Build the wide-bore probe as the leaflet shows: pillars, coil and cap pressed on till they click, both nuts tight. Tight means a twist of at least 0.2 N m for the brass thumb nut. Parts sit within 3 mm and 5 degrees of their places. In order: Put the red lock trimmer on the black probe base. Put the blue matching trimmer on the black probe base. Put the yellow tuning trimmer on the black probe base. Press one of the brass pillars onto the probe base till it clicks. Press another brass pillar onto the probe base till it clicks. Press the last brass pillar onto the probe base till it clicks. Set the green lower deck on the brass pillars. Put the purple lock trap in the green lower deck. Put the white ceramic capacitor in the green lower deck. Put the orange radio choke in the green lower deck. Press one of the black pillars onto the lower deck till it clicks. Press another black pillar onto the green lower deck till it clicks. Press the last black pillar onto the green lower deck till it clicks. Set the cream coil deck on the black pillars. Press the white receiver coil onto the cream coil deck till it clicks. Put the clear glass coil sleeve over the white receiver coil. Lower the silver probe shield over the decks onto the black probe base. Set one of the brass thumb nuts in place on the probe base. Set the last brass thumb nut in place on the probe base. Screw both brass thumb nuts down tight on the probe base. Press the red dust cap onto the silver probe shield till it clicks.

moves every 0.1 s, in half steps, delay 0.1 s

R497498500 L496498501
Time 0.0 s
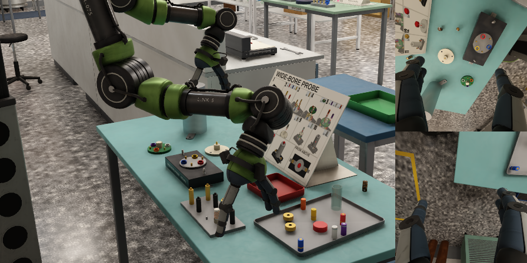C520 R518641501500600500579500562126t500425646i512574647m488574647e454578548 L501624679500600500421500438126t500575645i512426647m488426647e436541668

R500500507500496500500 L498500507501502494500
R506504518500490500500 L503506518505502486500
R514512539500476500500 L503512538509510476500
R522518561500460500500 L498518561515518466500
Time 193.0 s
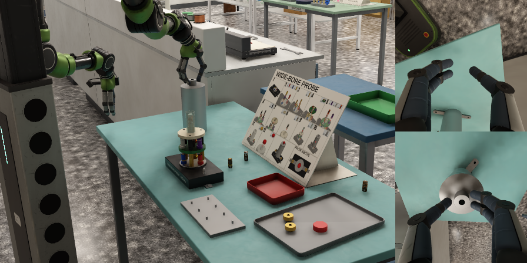C520 R486634762500600500416499446033t500474646i512524647m488525647e455559670 L404663768500600500503500600030t500524645i512477646m488478646e365588675

Rt500506500i500494500m500495500
Rt500501500i500499500m500495500
Rt500502499i500498499m500499500
Rt500512495i500491496m500492497
Rt500522490i500483493m500485494
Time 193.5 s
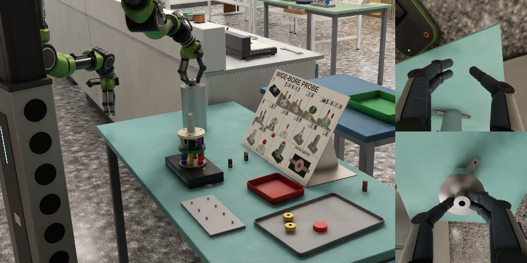C520 R486635763500600500416500446024t500479646i512520647m488520647e455558671 L403663768500600500503500600030t500524645i512477646m488478646e365588675

Rt500527486i500479491m500480491
Rt500526487
R498496497t500525488
hold
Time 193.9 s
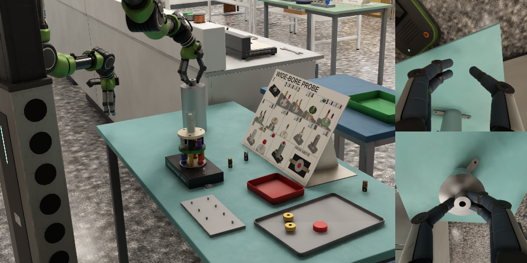C520 R486635763499600500416499446020t500482644i512519646m488519646e455558671 L404663768500600500503500600030t500524645i512477646m488478646e365588675

hold
R498494497
hold
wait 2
R498482497
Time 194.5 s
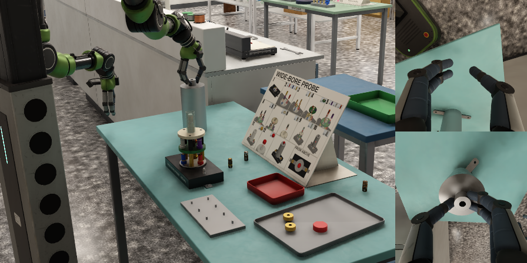C520 R486635763500600500416499446020t500482644i512519646m488519646e454559671 L404663768500600500503500600030t500524645i512477646m488478646e365588675

R496470495502498499500
R492456493502494499500
R486452485500488500500
R476444478500482500500
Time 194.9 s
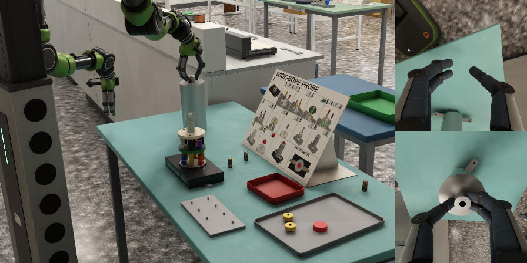C520 R485631762500600500417500444020t500482644i512519646m488519646e454561669 L404663768500600500503500600030t500524645i512477646m488478646e365588675

R465446469500476500500
R451448461500470500500
R441454454500466500500
R434456447500460500500
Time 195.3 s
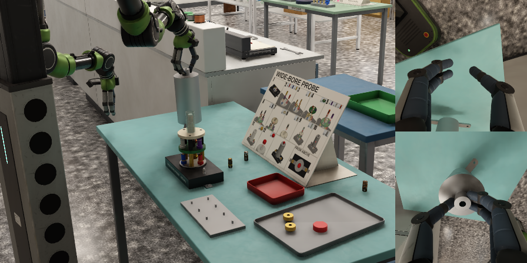C520 R479623757500600500426500433020t500482644i512519646m488519646e451568661 L404663768500600500503500600030t500524645i512477646m488478646e365588675

R430460442500458500500
R426462440500456500500
R425464439500456500500
R426466440500460500500
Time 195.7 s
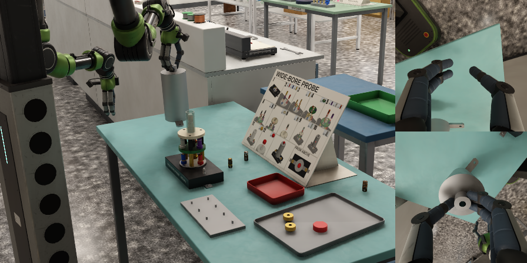C520 R467616748501600501444501417020t500482644i512519646m488519646e447576650 L404663768500600500503500600030t500524645i512477646m488478646e365588675

R428468444500464500500
R443474453498472501500
R458480467498480501500
R477488479
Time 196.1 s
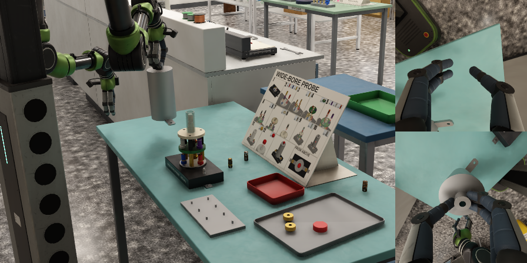C520 R456612739501600501462501407020t500482644i512519646m488519646e443581641 L404663768500600500503500600030t500524645i512477646m488478646e365588675

hold
R496496495
hold
Rt500524489m500480491
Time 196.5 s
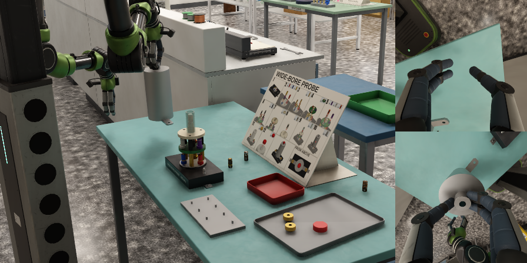C520 R454611738501600500465500406020t500482644i512519646m488519646e443582639 L404663768500600500503500600030t500524645i512477646m488478646e365588675

hold
hold
hold
R500496497
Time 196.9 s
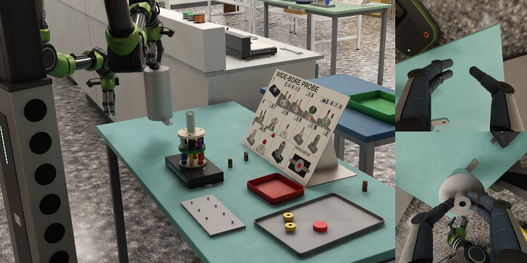C520 R454611738500600500465500406020t500482644i512519646m488519646e443582639 L404663768500600500503500600030t500524645i512477646m488478646e365588675

R500498497
hold
hold
hold
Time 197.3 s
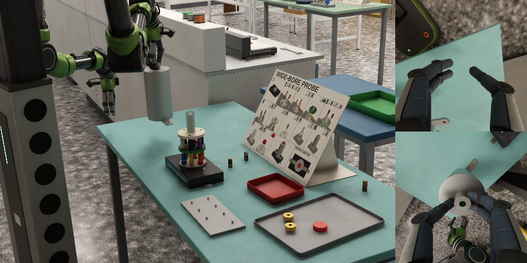C520 R454612738500600500465500406020t500482644i512519646m488519646e443582639 L404663768500600500503500600030t500524645i512477646m488478646e365588675

hold
B500494500
B501484500
B502472500
B502461500
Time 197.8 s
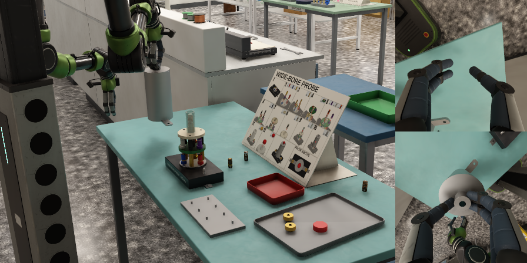C520 R455612737501600500465500406020t500482644i512519646m488519646e445582637 L405664767501600499503501600030t500524645i512477646m488478646e367588673

B502451500
B502444499
B503438499
B503435500
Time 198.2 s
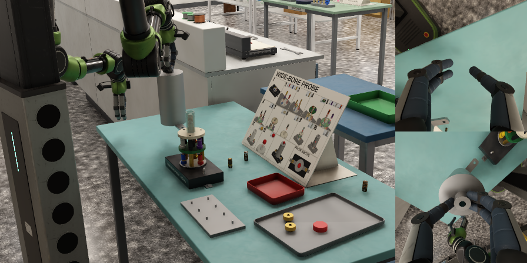C520 R470612720500600500465500406020t500482644i512519646m488519646e458582621 L419663751500600500503500600030t500524645i512477646m488478646e380588658

B503434500
B503435500
B504437500
B503442500
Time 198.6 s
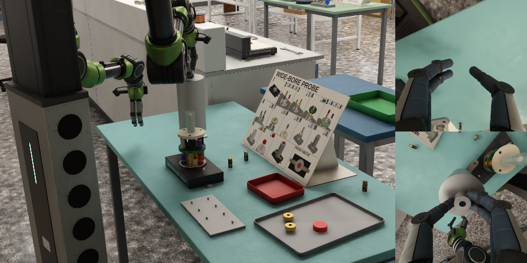C520 R488612699500600500465500406020t500482644i512519646m488519646e476582600 L437663729500600500503500600030t500524645i512477646m488478646e399588636

B502450499
B502459499
B502468500
B501479500
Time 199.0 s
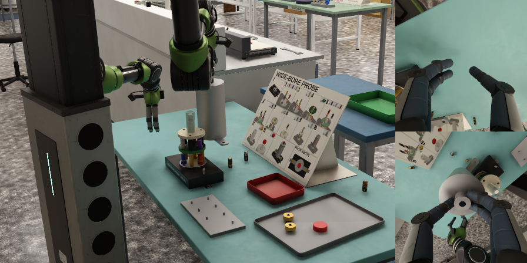C520 R504612681500600500464500407020t500482644i512519646m488519646e491582583 L453663712500600500503500600030t500524645i512477646m488478646e413588620

B500491500
R495496504
hold
hold
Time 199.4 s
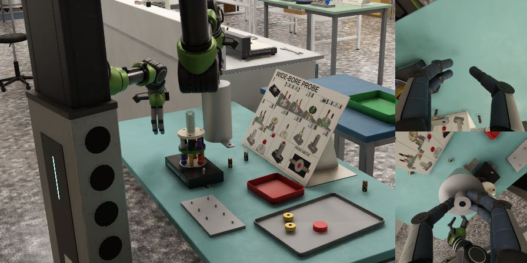C520 R507612678500600500465500407020t500482644i512519646m488519646e494582579 L456663708500600500503500600030t500524645i512477646m488478646e417588615

hold
hold
R502482493
R499466496t500523490i500479492m500479491
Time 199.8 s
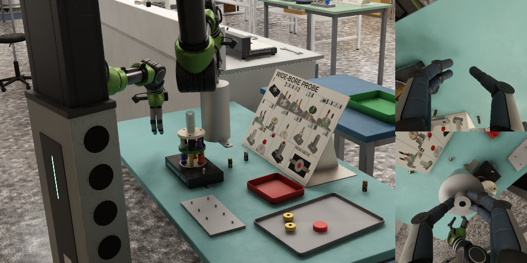C520 R506612678500600500465500406020t500482644i512519646m488519646e494582579 L455663709501600500503500600030t500524645i512477646m488478646e417588615

R496436498
R496410498
R494388495
R492374489
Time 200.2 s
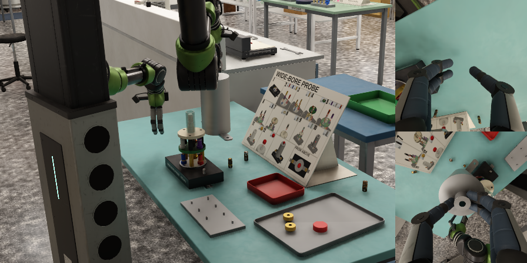C520 R506603678500600500464500407020t500482645i512518646m488519646e494581581 L455663708500600500503500600030t500524645i512477646m488478646e417588615

R487376482
R482386479
R474404475
R467420469498498501500
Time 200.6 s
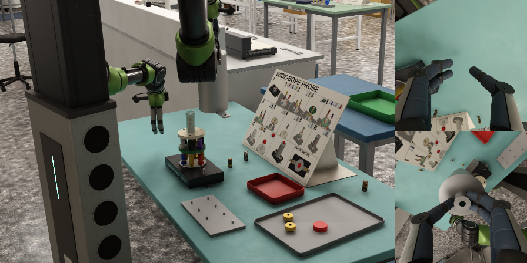C520 R504584676500600501465501406020t500482645i512518646m488519646e494577588 L455663708500600500503500600030t500524645i512477646m488478646e417588615

R461440464
R453458457
R444480447
R433496440
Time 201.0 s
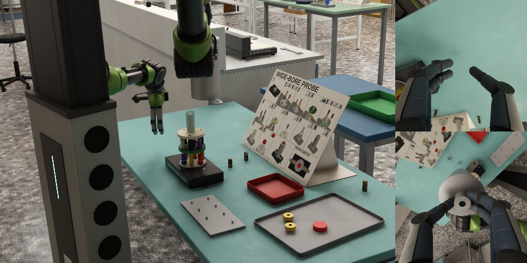C520 R498573671500600500465500406020t500482645i512518646m488519646e492576591 L455663708500600500503500600030t500524645i512477646m488478646e417588615

R436516440
R446532450
R462552466
R480568480
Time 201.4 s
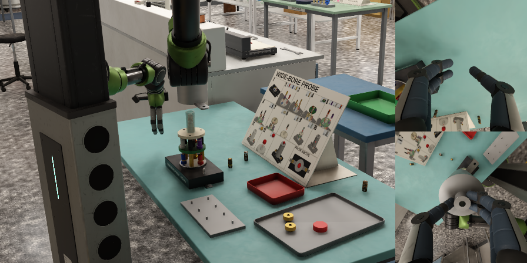C520 R488575662500600500465500406020t500482645i512518646m488519646e488580584 L455663708500600500503500600030t500524645i512477646m488478646e417588615

R493584490
R496590495
R498578497
R498556494
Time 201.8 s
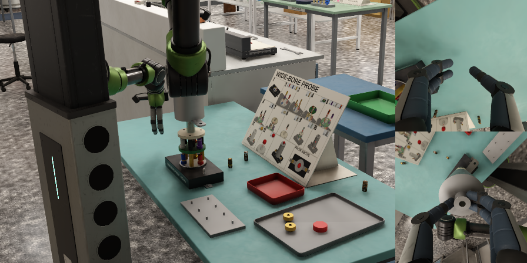C520 R485588660500600500465500406020t500482645i512518646m488519646e488584575 L455663709500600500503500600030t500524645i512477646m488478646e417588616

R499530496
hold
hold
hold
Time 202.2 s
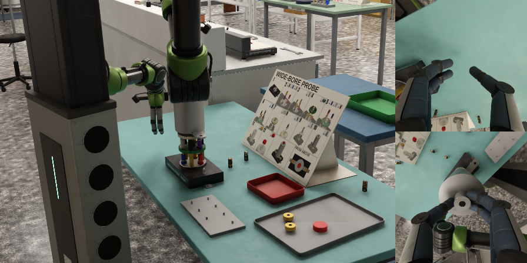C520 R485596660500600500465500406020t500482645i512518646m488519646e488585570 L455663708500600500503500600030t500524645i512477646m488478646e417588615

hold
hold
hold
hold
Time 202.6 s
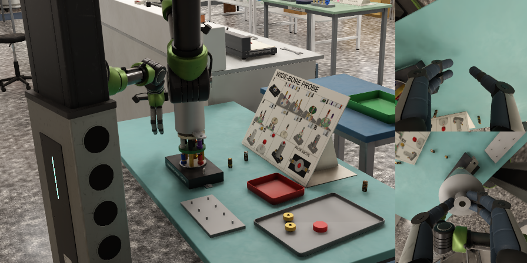C520 R485596660500600500465500406020t500482645i512518646m488519646e489585570 L455663708500600500503500600030t500524645i512477646m488478646e417588616

hold
R500496497
R502498499497500500500
R502504499
R502510499
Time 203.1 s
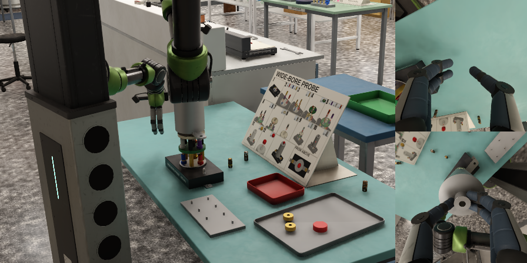C520 R485596660500600499465499406020t500482645i512518646m488519646e489585570 L455663708500600500503500600030t500524645i512477646m488478646e417588616

R500516497
R499516496
R499514496
R499514496
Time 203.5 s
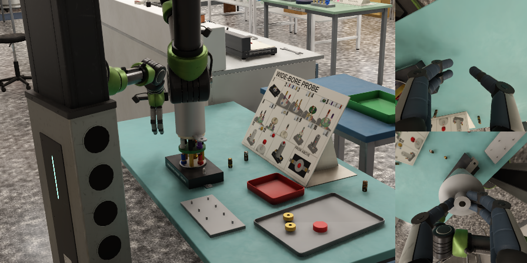C520 R486599660500600498465499406020t500482645i512518646m488519646e489585570 L455663708500600500503500600030t500524645i512477646m488478646e417588616

hold
R500502497
hold
hold
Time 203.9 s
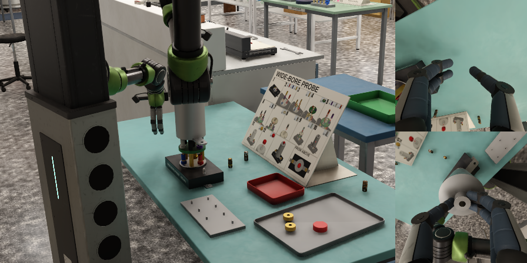C520 R486601660500600498465498406020t500482645i512518646m488519646e489586568 L455663708500600500503500600030t500524645i512477646m488478646e417588616

hold
R498518497500498500500
R498536497
R499544496
R500536497500500500500
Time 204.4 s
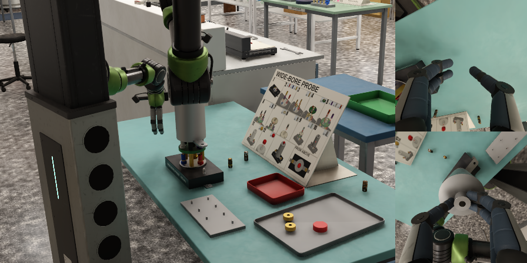C520 R486604660500600498466498406020t500482645i512518646m488519646e489586567 L455663708500600500503500600030t500524645i512477646m488478646e417588616

R500528497
R500522497500500500500
R499518496
R499520496
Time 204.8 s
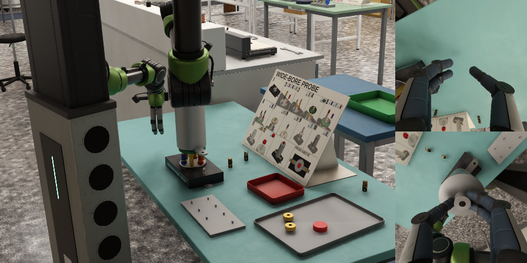C520 R486611660500600498466498406020t500482645i512518646m488519646e489587565 L455663708500600500503500600030t500524645i512477646m488478646e417588616

R499530496
R500542497
R500542497
R499532498
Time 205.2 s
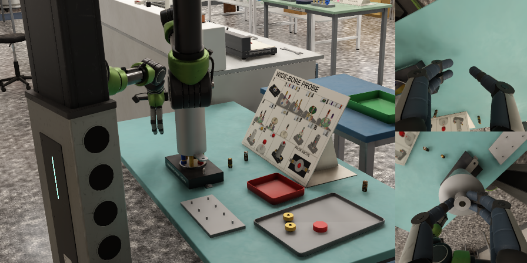C520 R486616660500600498466498406020t500482645i512518646m488519646e490587563 L455663708500600500503500600030t500524645i512477646m488478646e417588616

R498522497
R498516497
R499516496
R500518497
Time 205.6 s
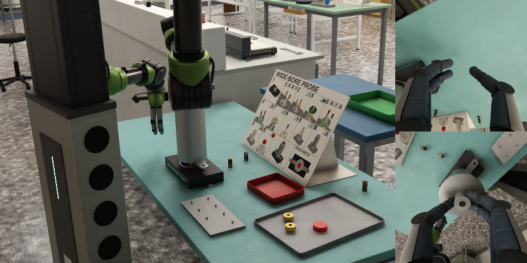C520 R486622660500600498466498406020t500482645i512518646m488519646e490587562 L455663708500600500503500600030t500524645i512477646m488478646e417588616

R500518497
R500516497
R499512496
R499510498
